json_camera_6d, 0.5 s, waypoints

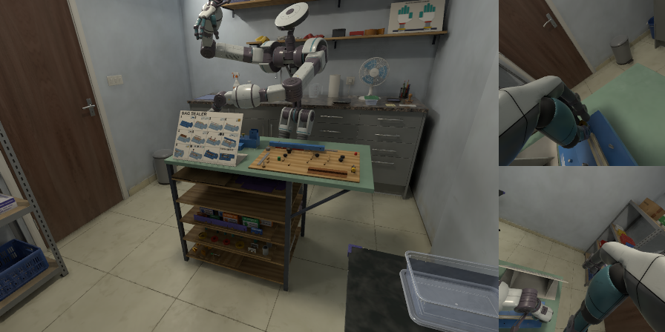R -247 -787 1526, 4 91 41, -63 34 -70, 119, tips 21 -14 152, 30 130 154, 6 130 155. L -263 -246 1743, 4 92 39, 91 13 -39, 9, tips 23 -44 153, 34 -72 155, 9 -74 154. Base. Camera 1395, -4 -91 -41
{"right": {"position": [-0.247, -0.787, 1.526], "rotation": [0.780, 0.230, -0.582, -0.625, 0.341, -0.702], "gripper": 0.119, "thumb": [0.021, -0.014, 0.152], "index": [0.030, 0.130, 0.154], "middle": [0.006, 0.130, 0.155]}, "left": {"position": [-0.263, -0.246, 1.743], "rotation": [0.410, -0.375, 0.831, 0.911, 0.127, -0.392], "gripper": 0.009, "thumb": [0.023, -0.044, 0.153], "index": [0.034, -0.072, 0.155], "middle": [0.009, -0.074, 0.154]}, "base": [0.000, 0.000, 0.000]}

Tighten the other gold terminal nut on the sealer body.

{"right": {"position": [-0.247, -0.787, 1.527], "rotation": [0.780, 0.229, -0.583, -0.625, 0.342, -0.702], "gripper": 0.119, "thumb": [0.021, -0.014, 0.152], "index": [0.030, 0.130, 0.154], "middle": [0.006, 0.130, 0.155]}, "left": {"position": [-0.264, -0.246, 1.742], "rotation": [0.864, -0.237, 0.445, 0.502, 0.331, -0.799], "gripper": 0.000, "thumb": [0.022, -0.057, 0.149], "index": [0.033, -0.067, 0.153], "middle": [0.009, -0.070, 0.152]}, "base": [0.000, 0.000, 0.000]}
